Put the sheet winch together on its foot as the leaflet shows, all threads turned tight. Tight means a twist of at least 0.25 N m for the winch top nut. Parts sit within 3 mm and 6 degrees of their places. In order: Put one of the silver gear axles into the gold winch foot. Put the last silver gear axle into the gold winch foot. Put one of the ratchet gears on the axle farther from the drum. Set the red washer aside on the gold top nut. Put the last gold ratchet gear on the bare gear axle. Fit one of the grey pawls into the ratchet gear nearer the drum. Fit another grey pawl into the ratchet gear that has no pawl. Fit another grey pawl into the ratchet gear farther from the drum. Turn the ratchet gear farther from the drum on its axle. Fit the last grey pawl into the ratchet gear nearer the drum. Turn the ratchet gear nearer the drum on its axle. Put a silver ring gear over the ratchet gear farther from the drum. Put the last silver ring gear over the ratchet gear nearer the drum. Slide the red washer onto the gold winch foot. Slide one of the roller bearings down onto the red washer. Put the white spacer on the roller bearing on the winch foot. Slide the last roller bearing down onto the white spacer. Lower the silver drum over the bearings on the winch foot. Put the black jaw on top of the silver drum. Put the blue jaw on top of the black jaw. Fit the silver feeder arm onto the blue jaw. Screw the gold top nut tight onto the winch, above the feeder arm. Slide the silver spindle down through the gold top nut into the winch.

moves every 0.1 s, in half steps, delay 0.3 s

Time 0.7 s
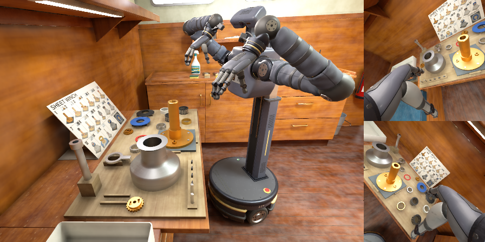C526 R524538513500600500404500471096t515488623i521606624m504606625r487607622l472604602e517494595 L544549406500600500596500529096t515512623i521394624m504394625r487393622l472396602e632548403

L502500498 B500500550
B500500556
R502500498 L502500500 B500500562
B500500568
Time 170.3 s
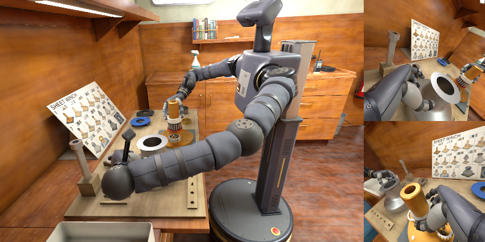C526 R489591455510562422401501488041t515508624i515584625m507545562r490543556l478542551e520570575 L463591378541547578588500453044t515494625i515413626m506457574r490460566l479460559e538561351

R497486538502476502500t500489500i500512500m500499505r500500503l500499504
R497500554502472500500t500489500i500512500m500498507r500499504l500499503e527430550
R495506562500472498500m500499508r500498507l501498506e531422551
R493508564500474498500m500500506l500499503e531444539
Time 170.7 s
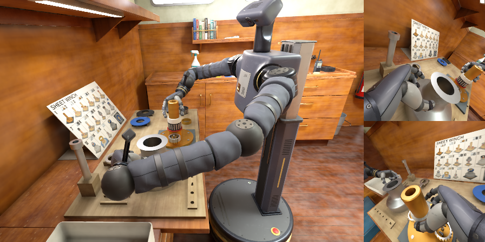C526 R489588458516562423402499479047t515504624i515588626m507545562r490543556l478542551e522563580 L463591378541547578588500453044t515494625i515413626m506457574r490460566l479460559e538561351

R496512560500476500500m500500505r500501503l500500503e535488535
R500514559500478500500r500500502l500500502e538526530
R504516559500476500500r500500502e539544526
R507520568500470500500e537544521
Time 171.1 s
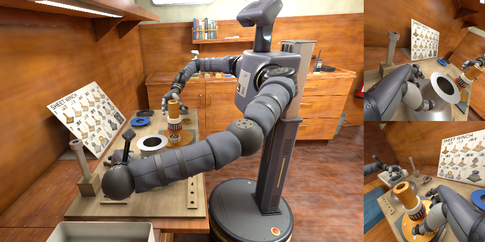C526 R488589471531562428408500460062t515494624i515599625m507544572r490541563l478540557e529553589 L463591379541547578588500453044t515494625i515413626m506457574r490460566l479460559e538561351

R510526586500462500500r500499501l501500501
R512528603500456500500r500499501
R513530611498454500500
R514530615500452500500
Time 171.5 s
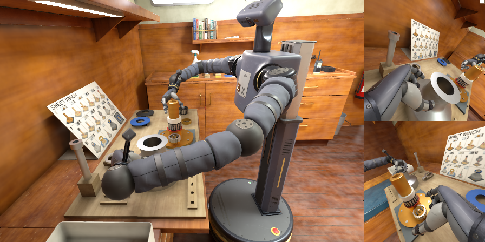C526 R490593485544562436418500443062t515494624i515599625m507543574r490541565l478540558e537561595 L463591379541547578588500453044t515494625i515413626m506457574r490460566l479460559e538561351

R516530615500450500500
R517530613500448500500e491504493
R519530612502448500500e480502487
R517528607502448500500e478502485
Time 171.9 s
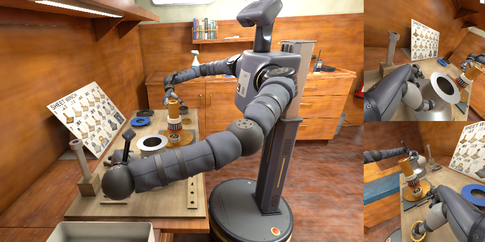C526 R493599510563562453440500420062t515494624i515599625m507543574r490540566l479540559e541565596 L463591379541547578588500453044t515494625i515413626m506457574r490460566l479460559e538561351

R517528595502448498500e469508477
R512526572502454498500e465506475
R506526541502466498500e469500477
R502522516502476500500e476504481
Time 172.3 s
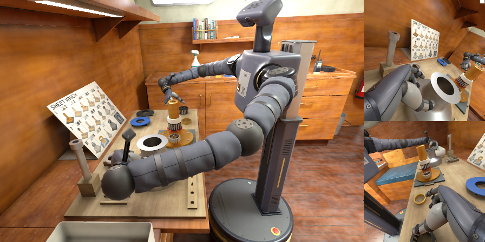C526 R498606534575562478473499404062t515494624i515599625m507543574r490540566l479540559e538566594 L463591379541547578588500453044t515494625i515413626m506457574r490460566l479460559e538561351

hold
R500504500502496500500
hold
hold
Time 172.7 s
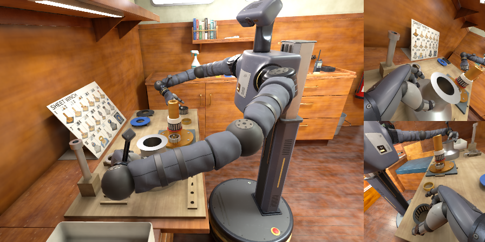C526 R499610543579562496495499400062t515494624i515599625m507543574r490540566l479540559e533567590 L463591378541547578588500453044t515494625i515413626m506457574r490460566l479460559e538561351

hold
R502510498t500506500i500495500
R506518499
R504522501502500498500
R502520500t500505500i500496500
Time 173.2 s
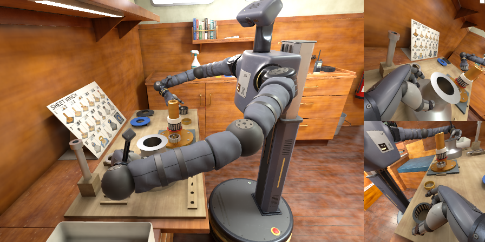C526 R499611543579562497496500400062t515494624i515599625m507543574r490540566l479540559e533567590 L463591378541547578588500453044t515494625i515413626m506457574r490460566l479460559e538561351

R500514500500500500500t500505500i500496500
R500510500t500505500i500496500
Rt500505500i500496500
Rt500505500i500496500
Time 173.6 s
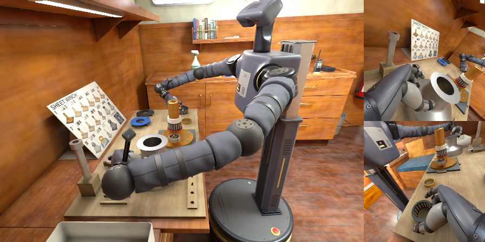C526 R500615543579561497496501400051t515502624i515592626m507543574r490540566l479540559e533568589 L463591379541547578588500453044t515494625i515413626m506457574r490460566l479460559e538561351

Rt500501500i500496500
Rt500499500i500496500
Ri500496500
Ri500496500
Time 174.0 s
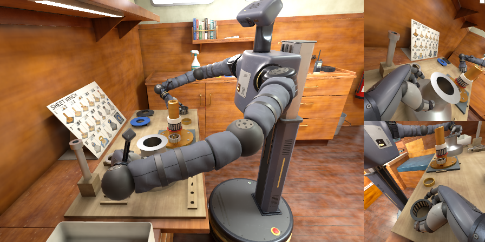C526 R500616543579561497496501400044t515506624i515587626m507544574r490540566l479540559e533569589 L463591378541547578588500453044t515494625i515413626m506457574r490460566l479460559e538561351

Rt500503500i500498500
Rt500508500i501494500m500500499r500501499l500500499
Rt500513500i501489499m500500497r500500497l500500497
Rt500514500i501488499
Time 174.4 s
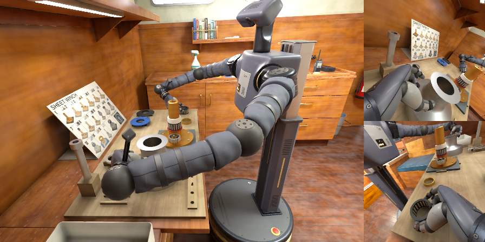C526 R500616543579561497496501400043t515505624i515584626m507543574r490540566l479540559e533569589 L463591378541547578588500453044t515494625i515413626m506457574r490460566l479460559e538561351

R500496498t501514500i501486499m500500497r500500497
R501478496m500500497r500500497l501501498
R500456488t501514499m500500497r500500497l501501498
R494434457m500500497r500500497l500501498
R490420426498500500500
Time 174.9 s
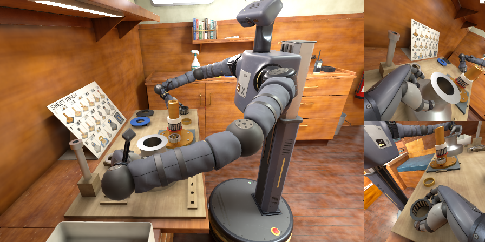C526 R500616543579561497496501400040t515507625i515583625m507544570r490540562l479540556e533568590 L463591379541547578588500453044t515494625i515413626m506457574r490460566l479460559e538561351

R487418407m500500497r500501497l500500498e471478480
R487422401e463478473
R486424397498500500500m500500497l500501498e459482464
R486426397m500501498r499501499e457486458
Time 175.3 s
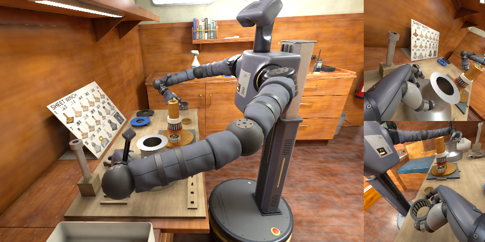C526 R498601532579561497496500400040t515508624i515583626m507544567r490540559l479541554e529564588 L463591379541547578588500453044t515494625i515413626m506457574r490460566l479460559e538561351

R486426397498502500500e456480454
R488428395498502500500e451478445
R486430395m500501499r500501499l500500499e452476439
R486430395e455476433
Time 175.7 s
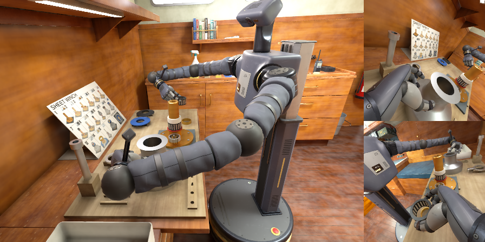C526 R495585510579561496496499400041t515508624i515583626m507544564r490541557l478542552e520560578 L463591379541547578588500453044t515494625i515413626m506457574r490460566l479460559e538561351

R486430395498500500500e458472427
R487434393e459466420
R487444389e464470412
R488454385500502500500e467472405
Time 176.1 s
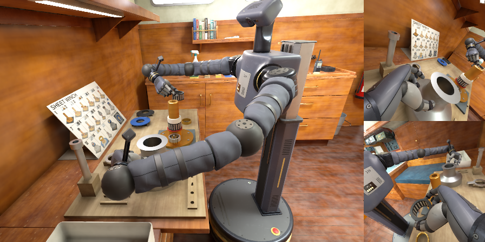C526 R492570487579561496495499400041t515508624i515583626m507545563r490542556l478542551e509555564 L463591378541547578588500453044t515494625i515413626m506457574r490460566l479460559e538561351

R489472391502502500500e474472408
R491488408
R494506441502500500500
R498520473502500500500t503514500r500501500
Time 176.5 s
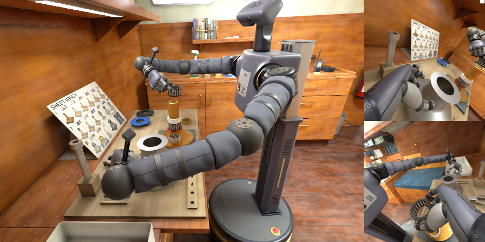C526 R489559463579561495495498400041t515508624i515583626m507545563r490542556l478542551e502548544 L463591379541547578588500453044t515494625i515413626m506457574r490460566l479460559e538562351

R499516494
R500506500
hold
hold
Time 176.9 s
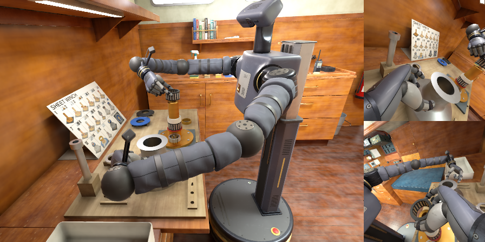C526 R488561452579561497496500400041t516508625i515583626m507545563r490543556l478542551e501548535 L463591378541547578588500453044t515494625i515413626m506457574r490460566l479460559e538562351

hold
Rt500514499
hold
hold
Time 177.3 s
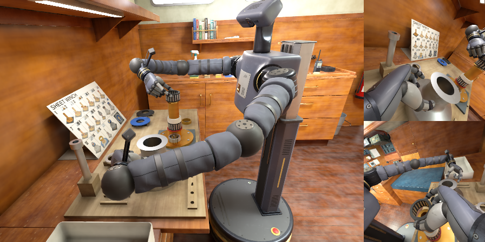C526 R488561452579561496495500400041t516508625i515583626m507545563r490543556l478542551e501548536 L463591378541547578588500453044t515494625i515413626m506457574r490460566l479460559e538562351

hold
R499504504500500498500
R499508508499500496500
R497508506
R500506502
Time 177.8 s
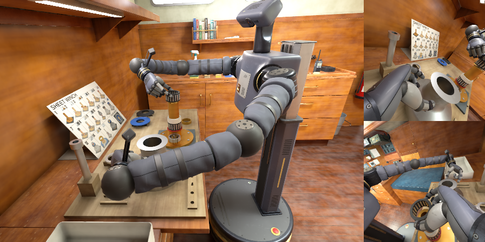C526 R488561452579561496495500400041t515508625i515583626m507545563r490543556l478542551e501549536 L463591378541547578588500453044t515494625i515413626m506457574r490460566l479460559e538562351

R500506500
R502508500
R500512500
R500516500
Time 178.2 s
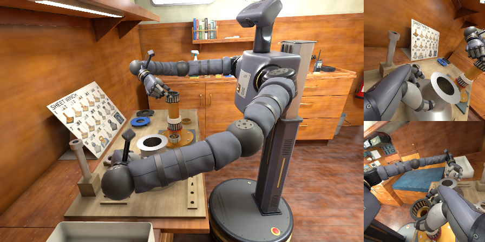C526 R487563453580560496495500400041t515508625i515583626m507545563r490543556l478542551e501550536 L463591379541547578588500453044t515494625i515413626m506457574r490460566l479460559e538562351

R500522500
R502528500
R500538502
R500548502e502518502
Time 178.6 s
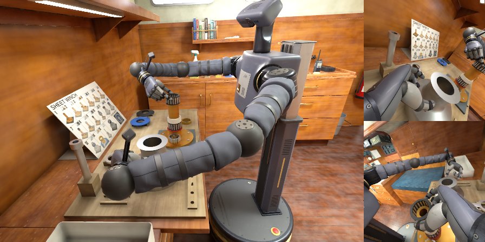C526 R487565453580560496495500400041t515508625i515583626m507545563r490543556l478542551e501552536 L463591378541547578588500453044t515494625i515413626m506457574r490460566l479460559e538562351

R500552500
R500548500
R500538502
R500524502
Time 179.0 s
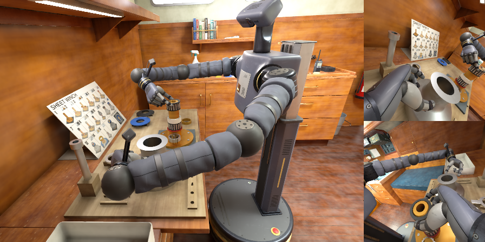C526 R487575453580560496495500400041t516508625i515583626m507545563r490543556l478542551e501557537 L463591378541547578588500453044t515494625i515413626m506457574r490460566l479460559e538561351

R500512500
R500504500
hold
hold
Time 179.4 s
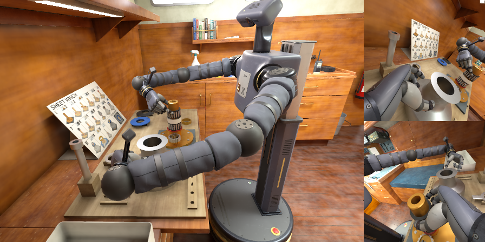C526 R487582453580560496495500400041t516508625i515583626m507545563r490543556l478542551e502560537 L463591378541547578588500453044t515494625i515413626m506457574r490460566l479460559e538561351

hold
Rt500507500i500493500
R500496500t501500500i500499500
Rt500498500i500501500
R500494502500502498500t500497500i500503500
R498482502503508496500t500497500i500504500
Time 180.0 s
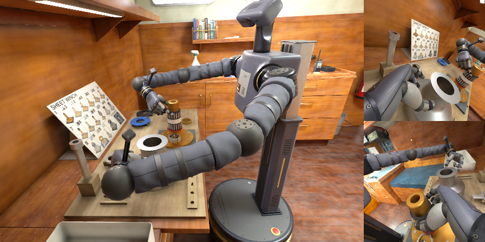C526 R487582453580560496495500400042t516507625i515584626m507545563r490543556l478542551e502560537 L463591378541547578588500453044t515494625i515413626m506457574r490460566l479460559e538561351

R494468503505518493500t500493500i500509500m500499503r500499502l500499501
R477454507509532491500t500495500m500499506r500500504l501497503
R463446507514546490500r500499504l500499504e502460545
R458446494516556490500m500500506r500497504l501499503
